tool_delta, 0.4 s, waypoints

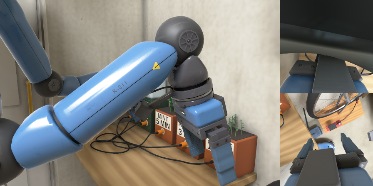R 127 211 411, 29 95 8, 24 0 -97, 94. L -19 346 1098, 32 93 19, 51 0 -86, 14. Base. Camera 396, 0 20 98, 100 0 0

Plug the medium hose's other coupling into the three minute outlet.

R504499503500499500500 L502500499500504500486 B501500499
